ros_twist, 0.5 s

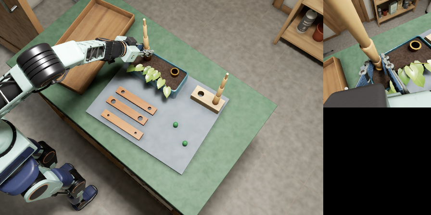R 704 -117 157, 69 -11 -72, -16 -99 0, 24. Base. Camera 181 -638 1276, 29 24 -93, 64 -76 0

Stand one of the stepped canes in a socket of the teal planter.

twist: {linear: {x: 0.000, y: 0.000, z: -0.006}, angular: {x: 0.00, y: 0.00, z: 0.00}}
gripper: {position: 0.048}
cmd_vel: {linear: {x: 0.000, y: 0.000}, angular: {z: 0.000}}
